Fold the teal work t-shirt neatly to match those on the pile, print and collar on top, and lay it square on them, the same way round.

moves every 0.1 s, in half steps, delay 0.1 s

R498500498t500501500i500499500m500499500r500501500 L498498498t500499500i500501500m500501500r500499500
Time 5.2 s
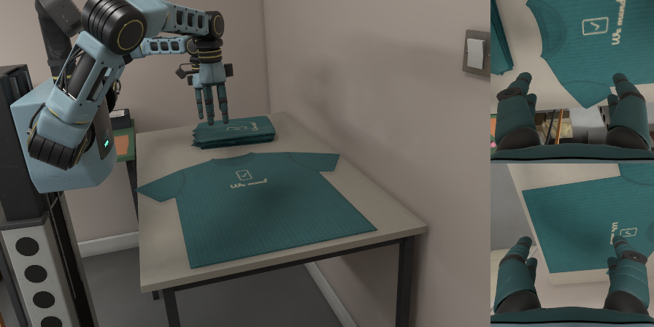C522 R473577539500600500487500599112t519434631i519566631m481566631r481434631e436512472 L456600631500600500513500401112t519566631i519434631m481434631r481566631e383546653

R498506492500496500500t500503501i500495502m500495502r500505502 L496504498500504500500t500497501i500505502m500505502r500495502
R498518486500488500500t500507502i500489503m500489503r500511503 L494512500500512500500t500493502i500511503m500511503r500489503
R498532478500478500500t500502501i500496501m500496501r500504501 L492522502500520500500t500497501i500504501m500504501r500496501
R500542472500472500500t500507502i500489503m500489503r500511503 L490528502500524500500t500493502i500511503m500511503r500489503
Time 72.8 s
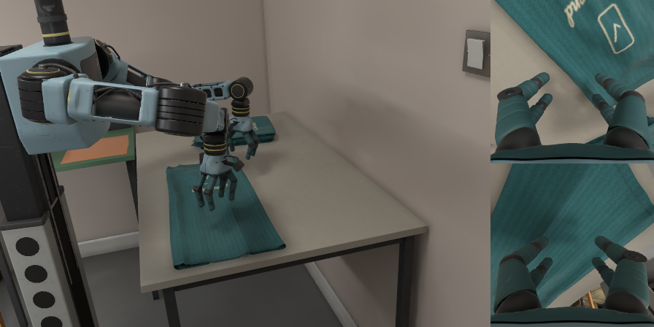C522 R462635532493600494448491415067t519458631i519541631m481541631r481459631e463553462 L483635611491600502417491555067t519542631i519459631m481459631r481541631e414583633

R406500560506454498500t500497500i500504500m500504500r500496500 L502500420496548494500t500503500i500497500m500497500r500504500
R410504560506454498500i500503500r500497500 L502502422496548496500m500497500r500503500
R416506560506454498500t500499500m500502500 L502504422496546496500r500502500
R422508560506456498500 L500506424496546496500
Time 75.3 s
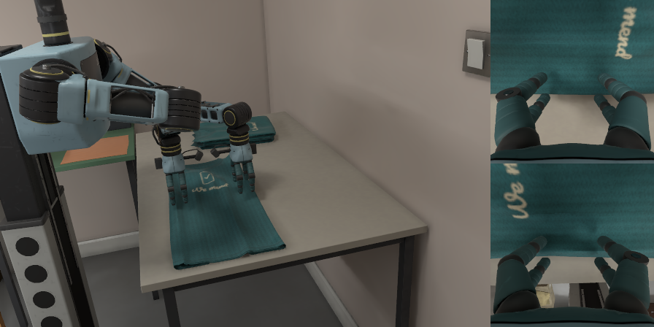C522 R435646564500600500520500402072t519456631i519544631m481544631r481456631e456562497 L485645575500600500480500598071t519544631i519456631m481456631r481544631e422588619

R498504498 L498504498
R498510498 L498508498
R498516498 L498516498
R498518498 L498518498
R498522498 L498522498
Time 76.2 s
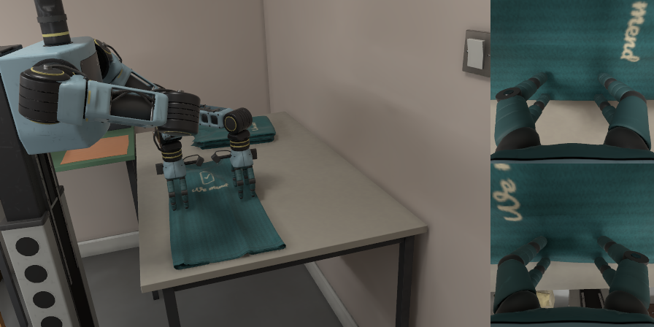C522 R435651564500600500520500402072t519456631i519544631m481544631r481456631e455565497 L485651575500600500480500598071t519544631i519456631m481456631r481544631e422589617

R498518498 L498516498
R498512498 L498510498
hold
L498502498
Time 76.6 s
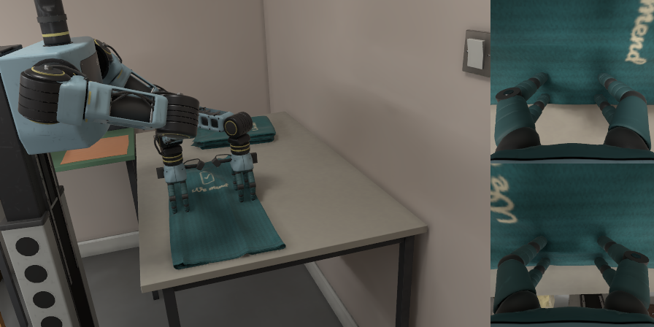C522 R435653564500600500520500402072t519456631i519544631m481544631r481456631e455566498 L485653575500600500480500598071t519544631i519456631m481456631r481544631e422590617

hold
hold
hold
hold
Li500499500
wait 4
Lt500499500
Lt500499499i500499500
Rt499500500
Rt500503500i500496500m500496500r500504500 Lt500497500i500505500m500505500r500495500
Rt500508500i500487500m500487500r500513500 Lt500491500i500515499m500515499r500485499
Rt500514499i500479498m500479498r500521498 Lt500486500i500521498m500521498r500479498
Lt500490500i500515499m500515499r500484499
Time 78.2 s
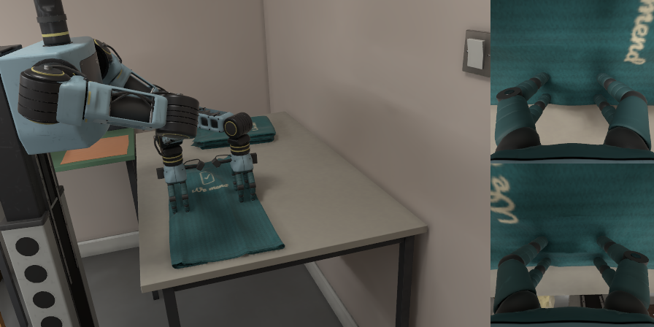C522 R435653564500600500520500402062t519460631i519539631m481538631r481462631e455566498 L485653575500600500480500598058t519538631i519464631m481463631r481537631e422590617

Ri500488498m500489498r500512498 Li500508499m500508499r500492499
Rt500499500i500501500m500502500r500499500 Lt500502500i500497500m500497500r500503500
Rt500492501i500512502m500512502r500489502 Lt500507500i500488501m500489501r500511501
Rt500490501i500515502m500515502r500486502 Lt500509500i500486501m500487501r500513501
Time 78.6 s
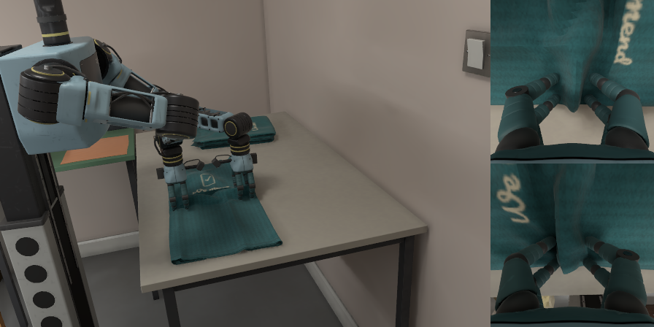C522 R435654564500600500520500402042t518469630i519527630m481526630r481473630e455567498 L485653575500600500480500598043t519532631i519473630m481472630r481528630e422590617

Rt500491501i500514501m500515501r500486501 Lt500508500i500487501m500487501r500512501
Rt500493500i500511500m500512500r500488500 Lt500506500i500490500m500490500r500510500
Ri500509500m500509500r500491500 Li500493500m500493500r500507500
Li500495500m500495500r500505500
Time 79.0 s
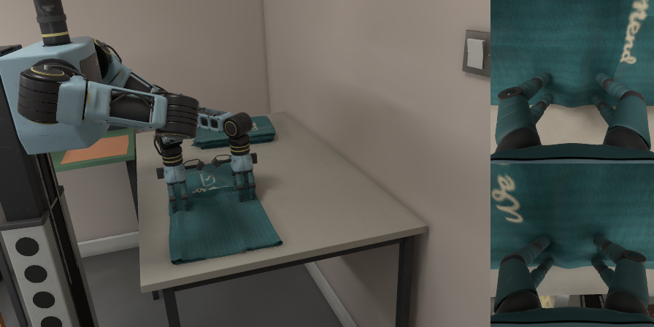C522 R435653564500600500520500402066t518459631i519541631m481541631r481459631e455567498 L485653574500600500480500598066t519541631i519459631m481459631r481541631e422590617

Rt500503500i500495500m500495500r500505500 Lt500497500i500504500m500505500r500495500
Rt500514499i500477498m500478498r500522498 Lt500487499i500519498m500520498r500481498
Rt500526496i500461491m500461491r500538491 Lt500477497i500534494m500534494r500466494
Rt500530492i500457485m500457485r500543485 Lt500474494i500537489m500537489r500463489
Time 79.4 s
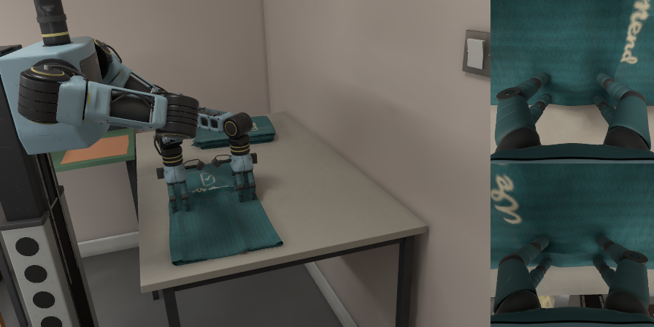C522 R435653564500600500520500402051t518465631i519533631m481533631r481468631e455567498 L485653574500600500480500598052t519535630i519467631m481467631r481533630e422590617

Rt500519494i500472488m500472488r500528488 Lt500484496i500524492m500524492r500476492
Rt500499501i500499500m500499500r500501500 L498500498t500501501i500501500m500501500r500499500
Rt500483505i500522508m500518506r500482506 Lt500516504i500478506m500482505r500519505
Rt500479505i500530508m500526506r500474506 Lt500520504i500472506m500475505r500525505
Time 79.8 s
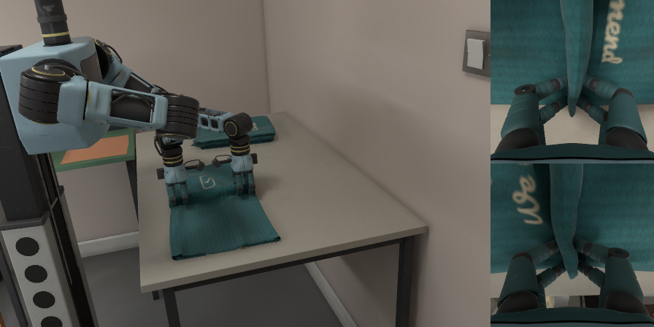C522 R435654564500600500520500402010t518482627i519508624m481512626r481488626e454567498 L485654575500600500480500598013t519519628i519489625m481487626r481513626e421590617

Rt500481502i500527505m500526504r500473504 Lt500516502i500477504m500478504r500524504
Rt500486501i500519502m500518502r500478502 Lt500511501i500486502m500485502r500517502
Rt500491500i500513500m500512500r500484500 Lt500507501i500492501m500490501r500511501
Ri500509500 Li500494500m500493500r500508500
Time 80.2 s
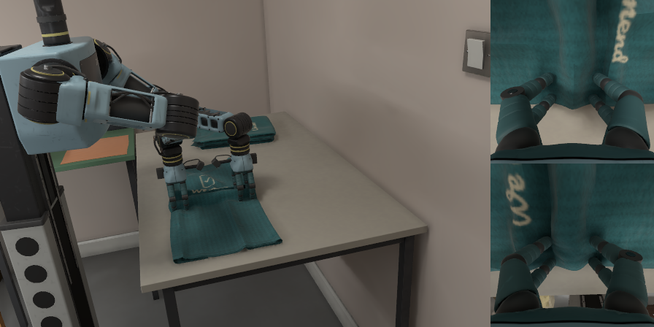C522 R435653564500600500520500402059t518461631i519536631m481538631r481461631e455566498 L485653574500600500480500598058t519538631i519465631m481464631r481537631e422590617

Rt500503500i500495500m500495500r500504500 Lt500498500i500504500m500504500r500497500
Rt500518498i500473495m500474496r500527496 Lt500485498i500521497m500522497r500478497
Rt500530493i500456485m500456486r500546487 Lt500473494i500538489m500539489r500461489
Rt500534489i500453478m500453479r500549479 Lt500468490i500544481m500545481r500454481
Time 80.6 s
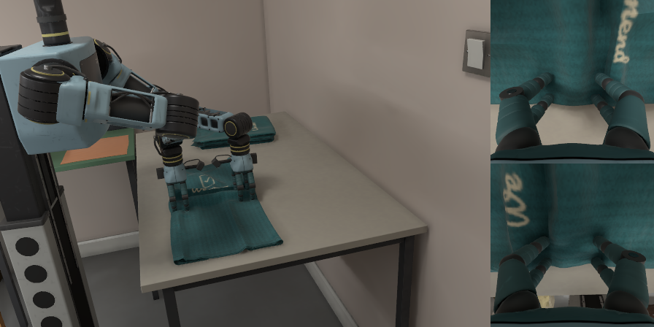C522 R435653564500600500520500402041t518469630i519526630m481527630r481470630e455567498 L485653574500600500480500598043t519532631i519473630m481472630r481530630e422590617

Rt500524492i500470486m500469486r500532486 Lt500479492i500530484m500531484r500469484
R498500498t500510499i500490499m500486496r500515496 Lt500499500i500503499m500506498r500494498
Rt500504502i500498503m500494500r500507500 Lt500512504i500481507m500486505r500513505
Rt500501502i500501503m500498501r500503501 Lt500517505i500473508m500477506r500522506
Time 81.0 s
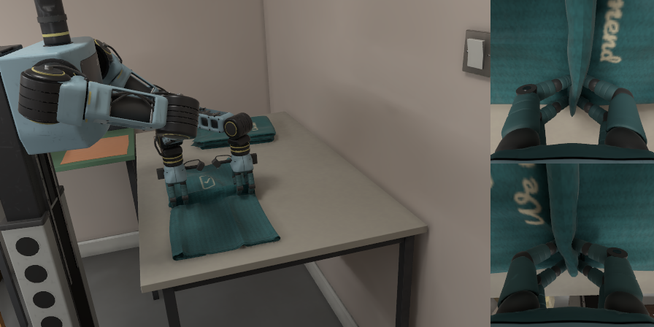C522 R435654564500600500520500402004t518485627i519505624m481510626r481488627e454567498 L485654575500600500480500598007t519517627i519493624m481490626r481512626e421590617

Ri500502503m500499501r500502501 Lt500518504i500471507m500475505r500523505
Rt500501501i500502503m500500501r500501501 Lt500511502i500483503r500517502
Rt500500501i500503502m500501501r500499501 Lt500506501i500490501m500488501r500511501
Ri500503502m500501501 Li500495500m500493500r500507500
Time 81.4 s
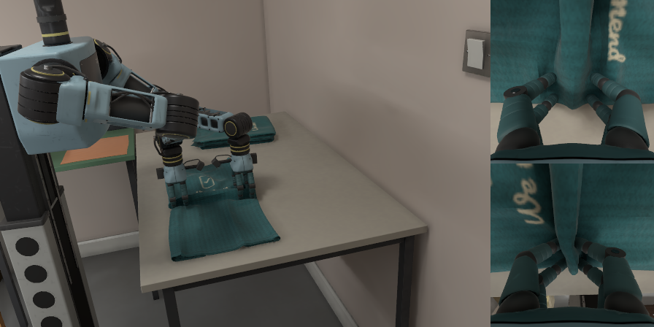C522 R435654564500600500520500402008t518485630i519509628m481512629r481487629e455566498 L485653574500600500480500598051t519535631i519467631m481467631r481534631e422590617

Rt500499501i500503501m500502501r500498501 Lt500497499i500505499m500505499r500496499
Rt500493501i500510502m500508502r500492502 Lt500487497i500520496m500521496r500479496
Rt500487501i500517502m500515502r500485502 Lt500476494i500536489m500537489r500463489
Rt500486500i500519501m500517501r500484501 Lt500473491i500539483m500540483r500460483
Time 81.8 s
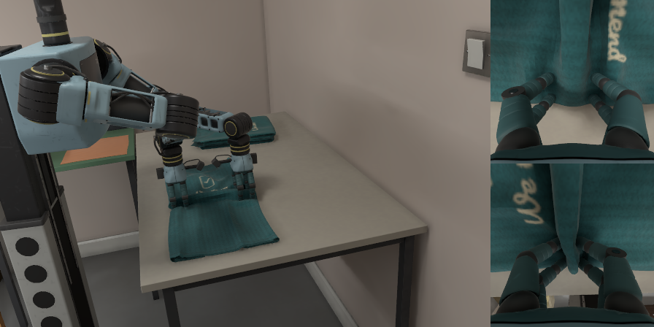C522 R435654564500600500520500402016t518481631i519514630m481516630r481483630e455567498 L485653574500600500480500598036t519528630i519475630m481475630r481526630e422590617

Rt500488501i500518501m500516501r500485501 Lt500482495i500524490m500524490r500476490
Rt500491500i500514500m500513500r500488500 Lt500494500i500506500m500509498r500491498
Rt500494500i500511500m500509500r500490500 Lt500498502i500500503m500504501r500496501
Rt500496500i500508500m500506500 Lt500500502i500499503m500501502r500498502
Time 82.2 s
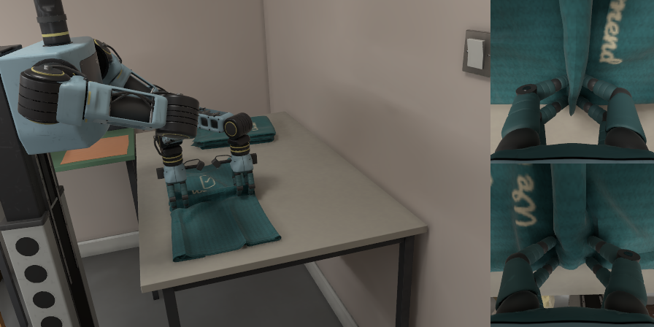C522 R435653564500600500520500402048t518468631i519532631m481532631r481468631e455566498 L485654574500600500480500598006t519514628i519492626m481489627r481511627e422590617

Rt500503500i500496500m500495500r500505500 Lt500501501i500498502m500501501r500499501
Rt500516497i500476495m500476495r500524495 Lt500505501i500492502m500494501r500505501
Rt500527492i500459486m500460486r500540486 Lt500511501i500485502m500486502r500514502
Rt500530489i500456479m500457479r500543479 Lt500513501i500482502m500483502r500516502
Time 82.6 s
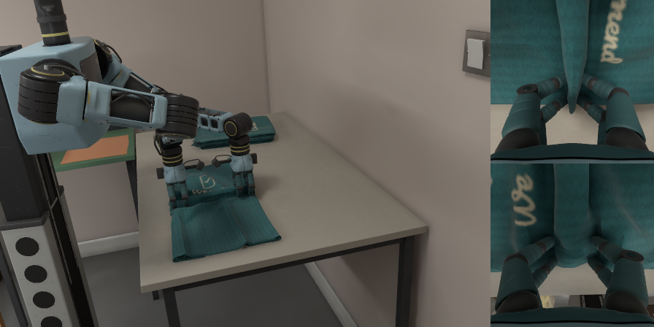C522 R435654564500600500520500402032t518475629i519523629m481523629r481478629e455567498 L485654574500600500480500598015t519518630i519486629m481486629r481514629e422590617

Rt500519494i500474488m500474488r500526488 Lt500512501i500484502m500484502r500516502
Rt500508499i500490497m500487495r500514495 Lt500509501i500487501m500488501r500512501
Rt500503502i500497502m500495500r500506500 Li500491501m500491501r500509501
Rt500501502i500500502m500498501r500503501 Li500493501r500506501
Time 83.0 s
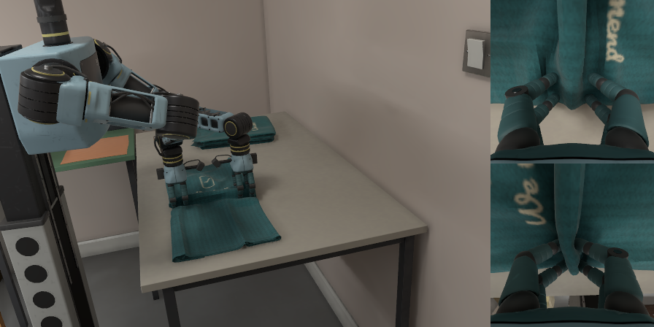C522 R435654564500600500520500402004t518487627i519508626m481510626r481490627e454567498 L485653574500600500480500598045t519531631i519469631m481469631r481530631e422590617

Rt500500501i500501502m500498501r500502501 Lt500497500i500504500m500505500r500495500
R500502498t500495501i500507502m500504501r500496501 Lt500485497i500524494m500524494r500476494
Rt500488501i500515503m500513502r500487502 Lt500473491i500541483m500541483r500459483
Rt500487502i500517503m500516503r500484503 Lt500470488i500543478m500543478r500457478
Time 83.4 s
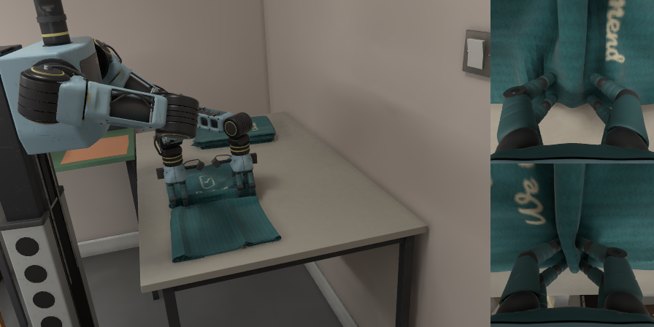C522 R435654564500600500520500402011t518484629i519512628m481513629r481487629e454567498 L485653575500600500480500598028t519524630i519479629m481479629r481520629e421590617

Rt500488501i500516502m500515502r500484502 Lt500482493i500525488m500524488r500476488
Rt500491501i500513501m500512501r500487501 Lt500492499i500510498m500514496r500486496
Rt500493501i500511501m500509501r500490501 Lt500497501i500503501m500506499r500493499
Rr500492501 Lt500499501i500500502m500503500r500497500
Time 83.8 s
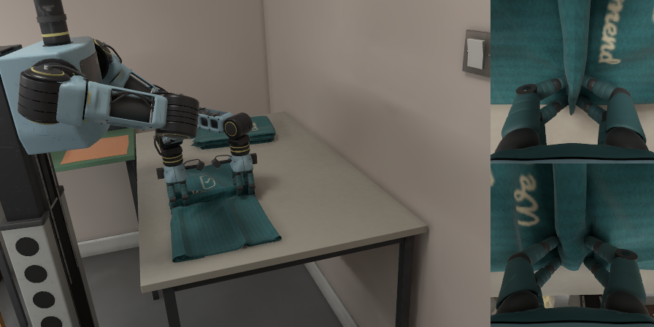C522 R435654564500600500520500402042t518470631i519529631m481530631r481471631e455566498 L485653574500600500480500598006t519514628i519492626m481489627r481511628e422590617

Rt500502500i500497500m500496500r500504500 Lt500499501i500499501m500502500r500497500
Rt500515496i500477494m500476494r500523494 Lt500504501i500494502m500496501r500503501
Rt500527490i500460483m500460483r500540483 Lt500509502i500487503m500489502r500511502
Rt500530487i500458477m500458477r500542477 Lt500511502i500485503m500486503r500514503
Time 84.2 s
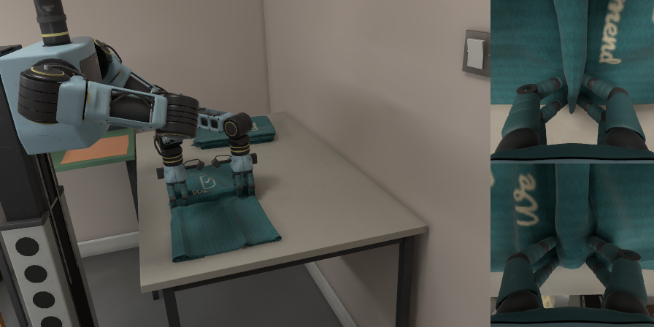C522 R435654564500600500520500402025t518478629i519520629m481520629r481481629e455567497 L485654574500600500480500598012t519516629i519488628m481487629r481513629e422590617

Rt500518493i500475487m500475487r500525487 Lt500510501i500486502m500487502r500514502
Rt500509499i500488496m500486495r500515494 Lt500507501i500489502m500489502r500511502
Rt500503502i500496501m500494500r500507500 Lt499505501i500492501m500492501r500508501
Rt500501502i500499502m500498501r500504501 Li500494501r500506501
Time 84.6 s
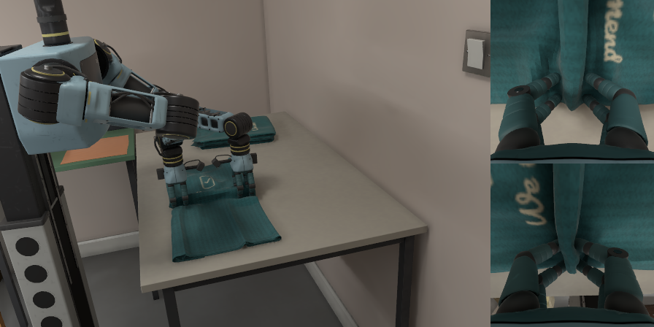C522 R435654564500600500520500402004t519487628i519508626m481510627r481490627e454567498 L485653574500600500480500598039t519528631i519472631m481472631r481527631e422590617

Rt500500501i500499501m500498500r500503500 Lt500498499i500504499m500504499r500496499
Rt500496501i500505502m500503501r500497501 Lt500487496i500521494m500521494r500479494
Rt500491502i500512503m500510503r500490502 Lt500477492i500535486m500535486r500465486
Rt500490502i500514503m500513503r500487502 Lt500475490i500537481m500537481r500463481
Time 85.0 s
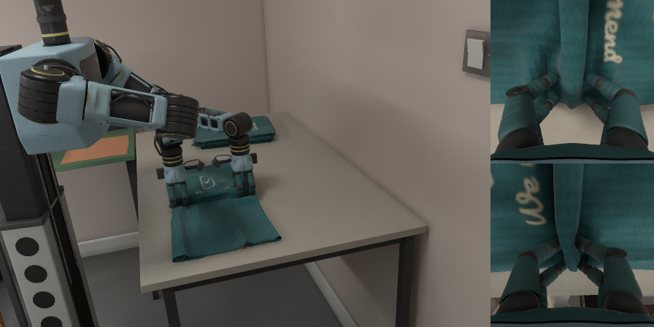C522 R435654564500600500520500402010t519485629i519511628m481512629r481488629e455567498 L485653574500600500480500598023t518521629i519482629m481482629r481518629e422590617

Rt500491501i500514502m500513502r500487502 Lt500485495i500521490m500521490r500479490
Rt500492501i500511502m500510501r500489502 Lt500494500i500509498m500512497r500488496
R498504498i500509502m500508501r500491502 Lt500498501i500503500m500506499r500494499
Rt500496501i500507501r500493501 Lt500499501i500501501m500503500r500496500
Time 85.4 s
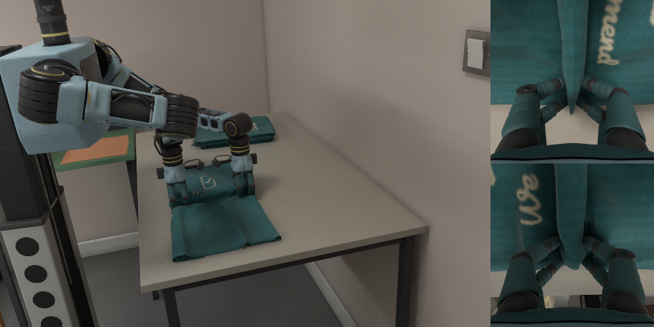C522 R435653564500600500520500402032t519475631i519524631m481525631r481476631e455566498 L485654574500600500480500598005t518513628i519492627m481489627r481511627e422590617

Rt500502500i500497500m500496500r500503500 Lt500499501i500501501m500503500r500496500
Rt500512497i500482495m500481495r500518495 L500502500t500503501i500496502m500498501r500501501
Rt500521493i500468487m500467487r500532487 Lt500507502i500490503m500492502r500508502
Rt500523490i500466483m500466483r500534483 Lt500508502i500489502m500490502r500510502
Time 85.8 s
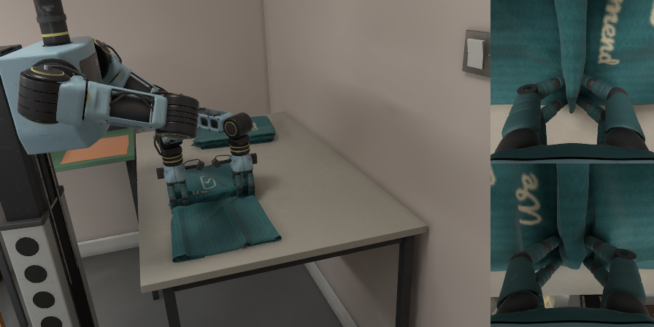C522 R435654564500600500520500402020t519481630i519517629m481517630r481483629e454567498 L485654575500600500480500598011t518515629i519488629m481487629r481512629e422590617

Rt500513495i500481491m500481491r500519491 Lt500507502i500489502m500490502r500511502
Rt500506500i500492498m500490497r500511497 Lt500506501i500491502m500491502r500509502
Rt500502501i500497500m500496499r500506499 Li500493501m500493501r500507501
Rt500501501i500499501m500498500r500503500 Li500494501r500506501
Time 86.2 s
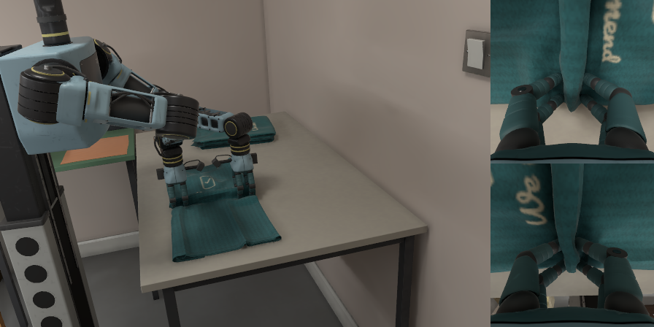C522 R435654564500600500520500402005t519488628i519509627m481510628r481489628e454567498 L485653575500600500480500598028t518523631i519478631m481478631r481522631e422590617

Rt500500501i500499500m500498500 Lt500498499i500503499m500503499r500497499
Rt500497501i500503501m500502501r500498501 Lt500490497i500515496m500515496r500485496
Rt500494501i500508502m500507502r500493502 Lt500482494i500527490m500526490r500473490
Rt500493502i500510503m500509503r500491503 Lt500479492i500531485m500531485r500469485
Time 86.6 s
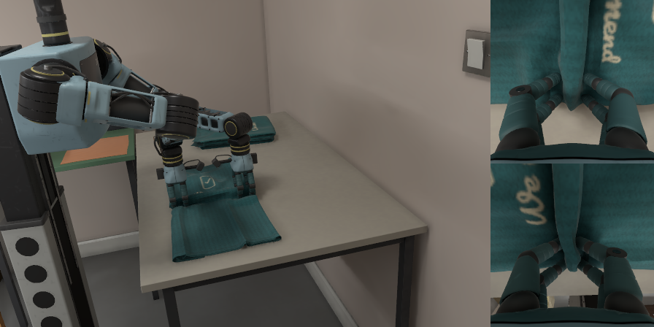C522 R435654564500600500520500402009t519486630i519511628m481512629r481488629e454567498 L485654575500600500480500598018t518518629i519483629m481483629r481516629e422590617

Rt500493502i500510503m500509502r500490502 L498500498t500487495i500519491m500519491r500481491
Rt500494502i500509503m500507502r500491502 Lt500494499i500509497m500511497r500489496
Rt500497501i500505502m500504501r500494502 Lt500495499i500508498m500509497r500491497
Rt500499500i500502501m500501500r500497501 Lt500500501i500502500m500503500r500497500
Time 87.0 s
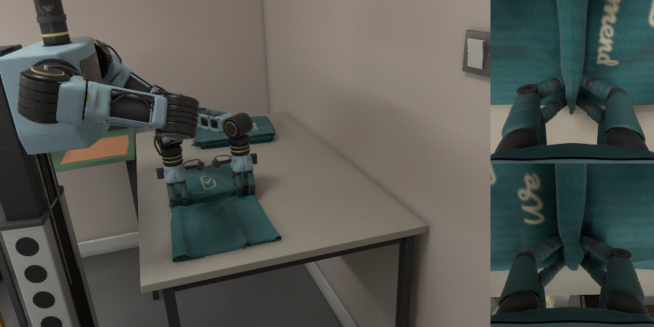C522 R435653564500600500520500402023t519480631i519519631m481520631r481481631e455566498 L485654575500600500480500598005t518512628i519491628m481489628r481511628e422590617

Rt500504499i500495499m500494499r500505499 Lt500505502i500494502m500496502r500505502
Rt500508497i500489496m500488496r500511496 Lt500507503i500491503m500492503r500508503
Rt500510497i500486495m500485495r500514495 Li500491503m500492502r500508502
Rt500506498i500490497m500490497r500510497 Lt501505501i500492502m500493502r500507502
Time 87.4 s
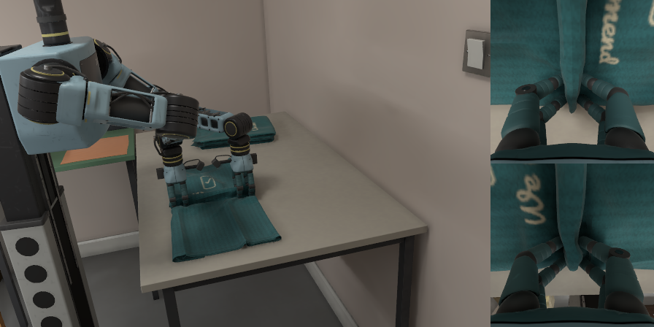C522 R435654564500600500520500402009t519486629i519511628m481512629r481488628e454567498 L485653574500600500480500598017t518517631i519484630m481484630r481516630e422590617

Rt500502501i500497500m500497500r500503500 Lt501504501m500494502r500506502
Ri500499501 Lt500501501i500498501m500497501r500502501
Rt500500501i500500501m500499500r500501500 Lt500495499i500507498m500506498r500493498
Rm500499500r500501500 Lt500489496i500516494m500515494r500484494
Ri500501501m500500501r500500501 Lt500486494i500521491m500521491r500479491
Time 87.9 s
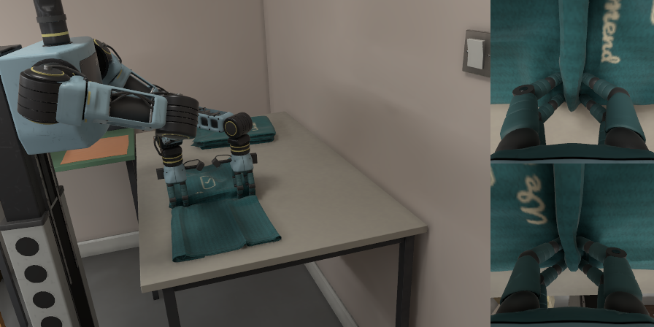C522 R435654564500600500520500402007t519487630i519511629m481512629r481488629e454567498 L485653574500600500480500598017t519517631i519483630m481483630r481516631e422590617

Rm500501501r500499501 Lt500491497i500513495m500513495r500487495
Rt500499501i500501501 Li500509497m500510497r500491496
Ri500502501r500499501 Lt500493498i500511496m500512496r500488495
Rt500498501m500502501r500497501 Lt500491497i500514494m500515494r500485494
Rt500503499i500495498m500494498r500505499 Lt500486494i500521489m500522489r500478489
Rt500508497i500487495m500487495r500512495
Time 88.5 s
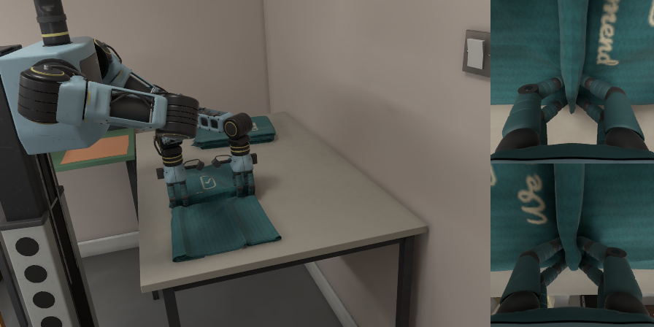C522 R435654564500600500520500402008t519487630i519511630m481512630r481488630e455567498 L485654575500600500480500598004t519511629i519490628m481490629r481511629e422590617

Rt500510495i500484493m500483492r500516493 Li500520490m500520489r500479489
Rt500511495i500483492m500483492r500517492 L498502498t500485493i500522488m500523487r500477487
Rt500516492i500476486m500475486r500525486 Lt500480489i500529481m500530481r500469480
Rt500519490i500471482m500471482r500529482 Lt500477487i500533477m500534477r500466476
Rt500526484i500464472m500464472r500537472 Lt500475485i500536474m500536473r500463473
R500504498i500463471m500463471r500538471 Lt500475484i500536472m500537472r500463471
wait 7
R500492498 L500490500
R500480498 L500478500
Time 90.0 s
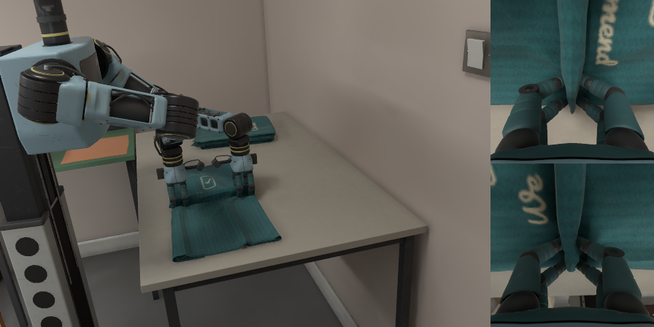C522 R435654564500600500520500402003t519489629i519508629m481508629r481490629e455567498 L485654574500600500480500598003t519510629i519491628m481490629r481510629e422590617

R500466498 L500464500
R498456498 L500456498
R498450498 L500450498
R498446498 L500446498
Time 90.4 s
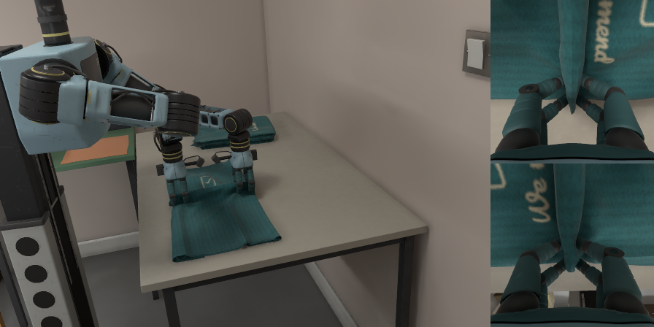C522 R435649564500600500520500402003t519489629i519508629m481508629r481490629e456564497 L485649575500600500480500598003t519510629i519491628m481490629r481510629e422589618

R500444498 L500444498
R500442498 L502440498
R498440498 L502438498e514478510
R500438498 L500436498
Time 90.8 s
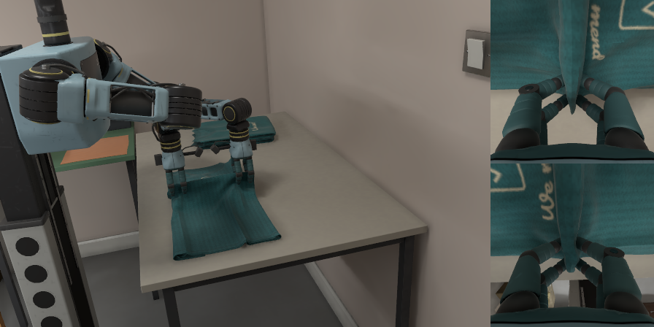C522 R435639564500600500520500402003t519489629i519508629m481508629r481490629e458559495 L485639575500600500480500598003t519510629i519491628m481490629r481510629e423587620

R498438498 L500436498
R500438498 L500436500
R500438498 L500438500
R500438498 L502438500
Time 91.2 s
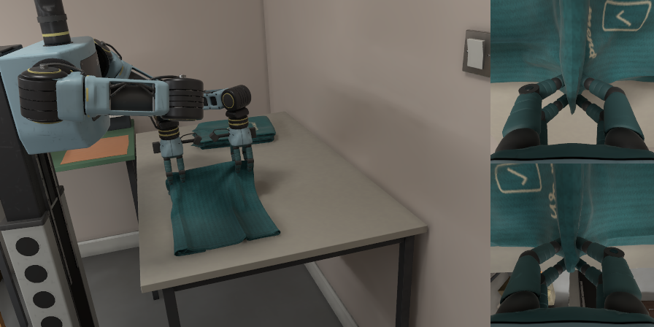C522 R435630564500600500520500402003t519489629i519508629m481508629r481490629e459554494 L486630575500600500480500598003t519510629i519491628m481490629r481510629e425583621

R498440498 L500440498
R498442498 L500442498e518474506
R498446498 L500446498e520466510
R500448498 L500448498e520458516
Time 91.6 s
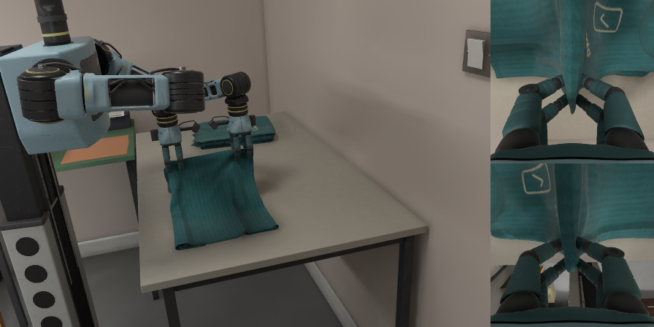C522 R435621564500600500520500402003t519489629i519508629m481508629r481490629e460550493 L486621575500600500480500598003t519510629i519491628m481490629r481510629e428580622

R500454498 L500452498e520460512
R498460498 L500458498e516466510
R498472498 L500472498e512476506
hold
